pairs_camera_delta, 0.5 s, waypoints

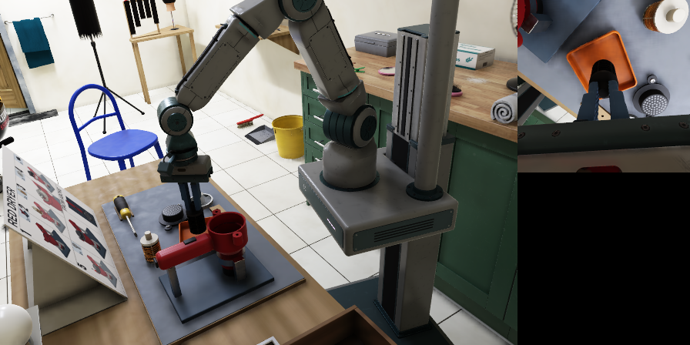R -156 75 1001, 10 87 48, -98 1 18, 13. Base. Camera 647, -9 -87 -48

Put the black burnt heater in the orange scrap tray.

position x=+0 y=+9 z=+4 rotation rx=+0.0 ry=+0.1 rz=+0.3 grip=-12 | base forward=+0 left=+0 turn_left=+0.0
